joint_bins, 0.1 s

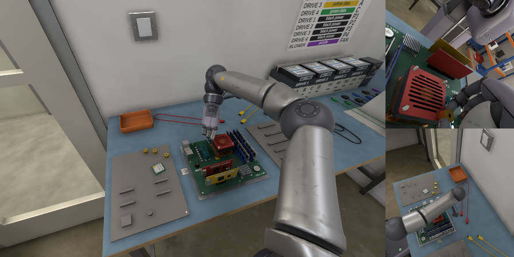R joints 124 52 46 67 143 108 51, 452 -309 58, 0 0 -100, -73 68 0, 4, tips 14 27 90, 15 49 92, 6 38 53, -8 35 48. Torso joints 653. Base. Head -30 42. Camera 124 -43 476, 64 -37 -67, -50 -87 0

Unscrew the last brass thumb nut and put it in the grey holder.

133 120 120 135 114 132 88 0 128 128 128 128 128 128 128 128 128 128 128 128 127 128 128 128 128 128
